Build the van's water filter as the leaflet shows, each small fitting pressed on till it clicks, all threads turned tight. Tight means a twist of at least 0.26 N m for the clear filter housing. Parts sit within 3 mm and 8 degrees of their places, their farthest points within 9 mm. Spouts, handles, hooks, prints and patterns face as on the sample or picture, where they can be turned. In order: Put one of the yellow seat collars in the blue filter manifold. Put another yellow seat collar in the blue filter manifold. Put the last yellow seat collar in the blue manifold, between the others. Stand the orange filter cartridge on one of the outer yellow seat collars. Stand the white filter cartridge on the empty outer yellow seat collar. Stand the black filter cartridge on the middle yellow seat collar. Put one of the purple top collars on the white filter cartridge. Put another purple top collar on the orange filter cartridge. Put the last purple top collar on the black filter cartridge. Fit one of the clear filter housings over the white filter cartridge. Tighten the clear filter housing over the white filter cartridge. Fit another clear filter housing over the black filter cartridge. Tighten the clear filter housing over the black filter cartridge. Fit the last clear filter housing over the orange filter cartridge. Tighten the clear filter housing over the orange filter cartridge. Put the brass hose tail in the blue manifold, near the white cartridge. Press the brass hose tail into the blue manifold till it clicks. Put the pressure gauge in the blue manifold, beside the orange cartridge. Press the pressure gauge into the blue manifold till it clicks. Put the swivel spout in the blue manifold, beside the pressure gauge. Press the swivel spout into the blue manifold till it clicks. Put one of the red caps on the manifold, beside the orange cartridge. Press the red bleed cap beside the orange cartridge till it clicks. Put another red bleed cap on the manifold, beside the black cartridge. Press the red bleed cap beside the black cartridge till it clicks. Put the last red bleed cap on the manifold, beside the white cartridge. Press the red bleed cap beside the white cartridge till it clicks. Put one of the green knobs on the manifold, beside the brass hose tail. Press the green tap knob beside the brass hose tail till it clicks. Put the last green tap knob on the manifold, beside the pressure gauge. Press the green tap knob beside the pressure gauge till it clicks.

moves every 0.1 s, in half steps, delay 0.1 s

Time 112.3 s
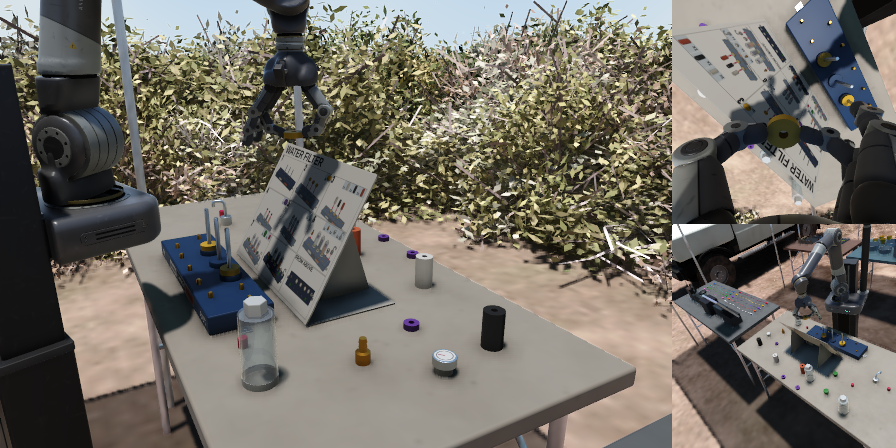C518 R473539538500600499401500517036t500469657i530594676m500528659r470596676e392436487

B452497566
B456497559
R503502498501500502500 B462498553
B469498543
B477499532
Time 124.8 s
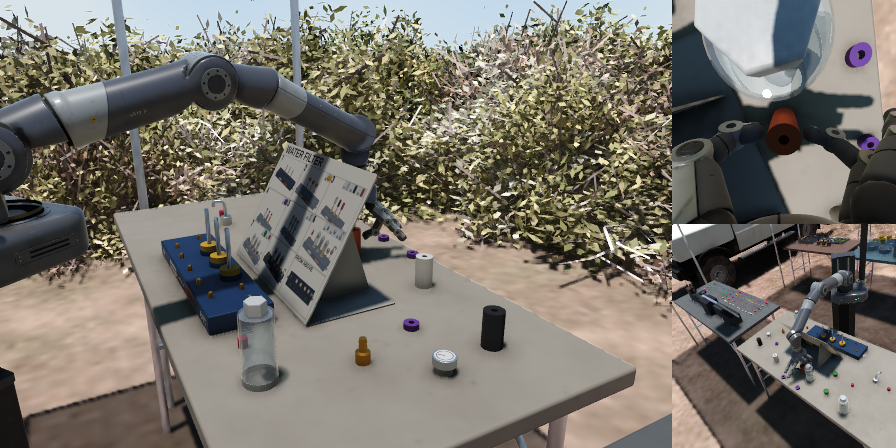C518 R514612579498599515599500510041t500466658i530625657m500531660r470624657e441508513

Rt500506500m500495500
Rt500501499i500499501m500496498
Rt500508496i500496504m500484492r500494505
Rt500515492i500493506m500474485r500493506
Rt500517491i500492506m500472484r500492506
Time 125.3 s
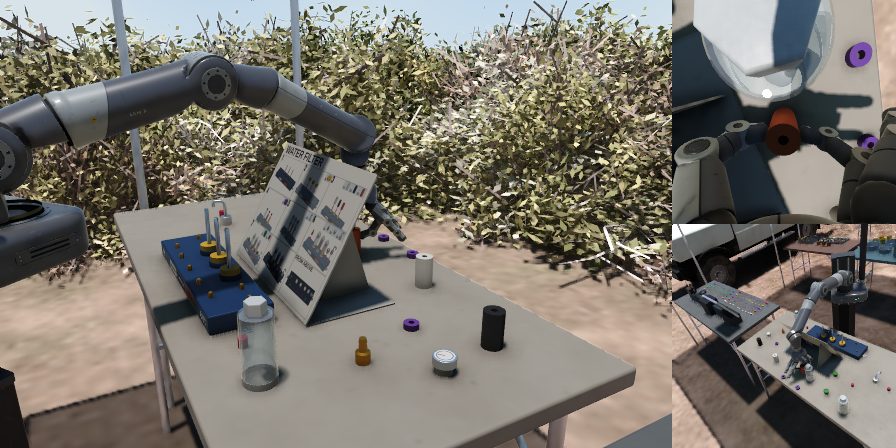C518 R514613579498599515599500510030t500471657i530621660m500525659r470620661e441508513

R500496500t500518492i500492506m500472485r500492506
R500488500i500492506r500492506
R500474500t500516493i500492505m500473486r500492505
R497450499i500492505m500474487r500492505
R496428497t500515493i500492505m500475487r500492505
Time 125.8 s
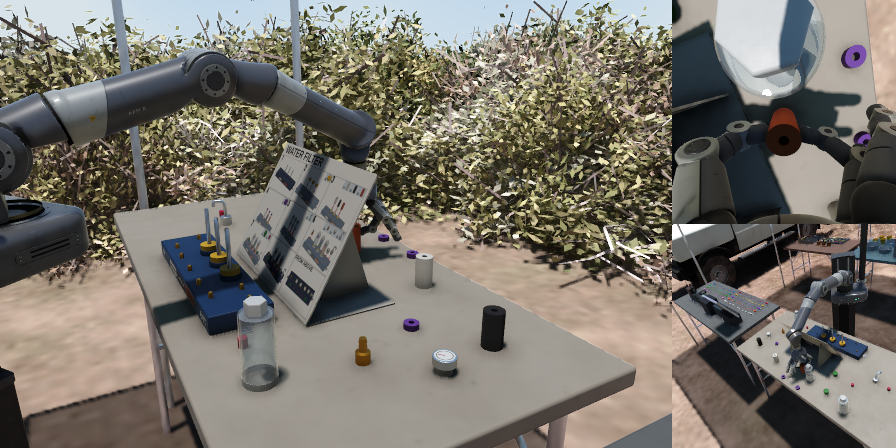C518 R514607579498599515599500510030t500472657i530608669m500525659r470608669e441504513

R496412497t500514494i500492505m500476488r500492505
R496404496i500492505m500477489r500492505
R496398496t500513494i500492504r500493504
R494396496i500494503m500478489
R494396496r500498501
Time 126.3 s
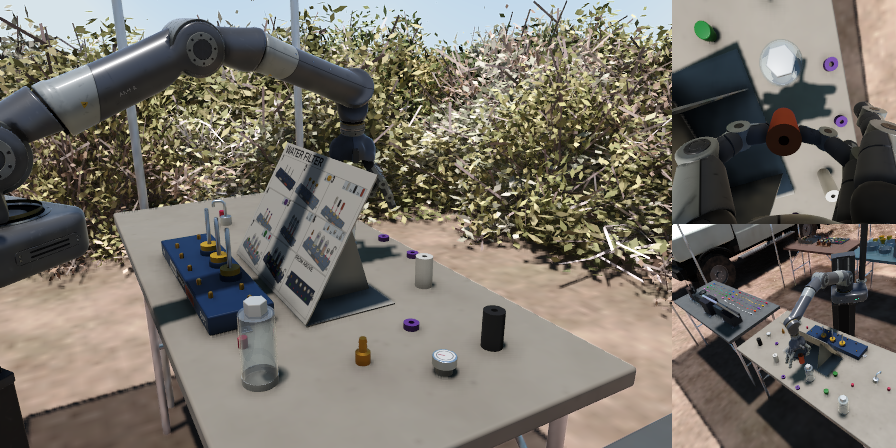C518 R513580578499599515599500510030t500472657i530597675m500525659r470598676e436490510

R494398496500498500500t500512495i500497501
R492400493m500479490
R485402487i500499500r500499500
R477404480498498501500
R469410473498496501500
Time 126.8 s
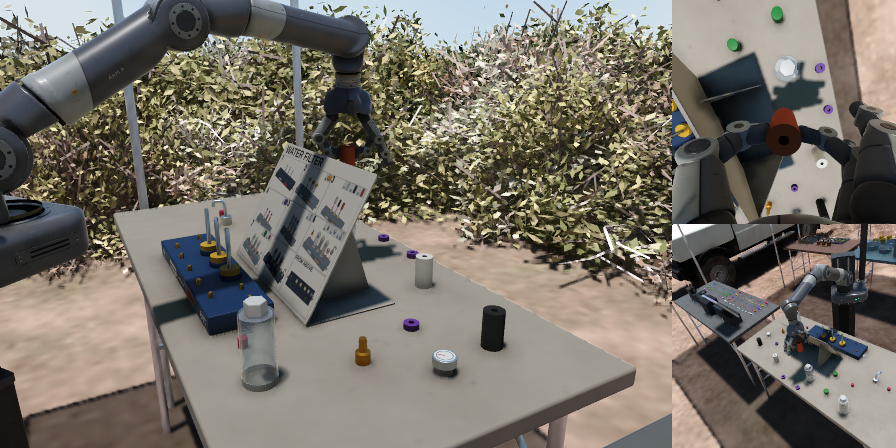C518 R509552575499599515599499512030t500472657i530594676m500525659r470596676e430478507

R461418466499494503500r500499500
R454426461501494502500
R445440453500494500500
R437456449498492501500
R432480445498492501500
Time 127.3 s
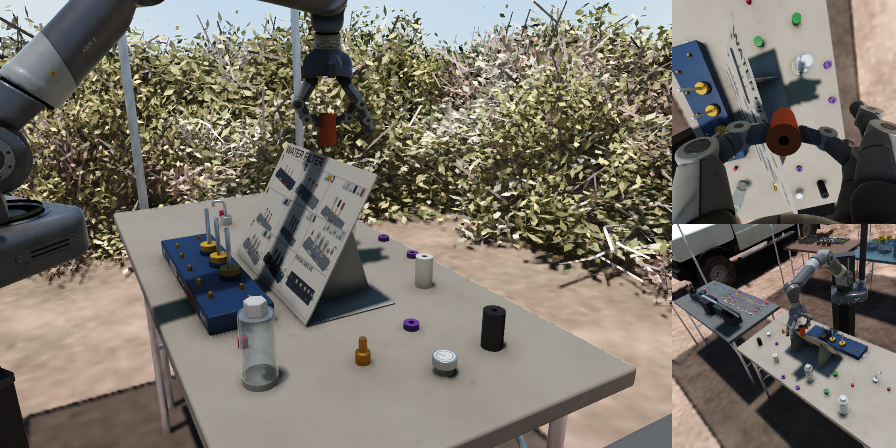C518 R495534563498599515598499518030t500472657i530594676m500525659r470595676e416459496

R430500441498492501500e444440445
R427514438499490503500
R428524440499490503500
R428534442499492503500
R431538443498492501500
